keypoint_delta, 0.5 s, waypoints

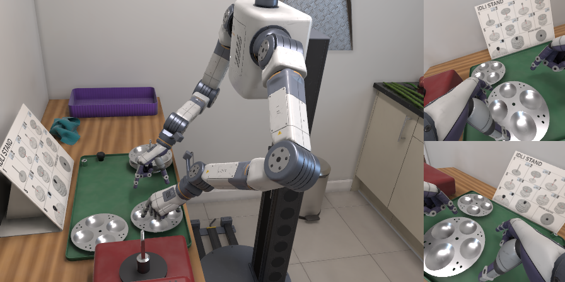R -164 785 1121, 9 95 -30, -94 -1 -33, 68, tips 15 -10 124, 15 103 124, 7 44 74, -10 41 66, -21 39 60. L -114 795 977, -12 93 35, 95 0 31, 68, tips 15 10 123, 15 -103 124, 6 -44 74, -10 -40 66, -21 -39 59. Base. Camera 862, 3 48 88, 100 -6 0

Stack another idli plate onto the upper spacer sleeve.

R500527484507500508500501498t500500500i500500500m500500500l500500500 L512514476494506487506506482t500500500i500501500m500500500r500500500l500500500 B500500500
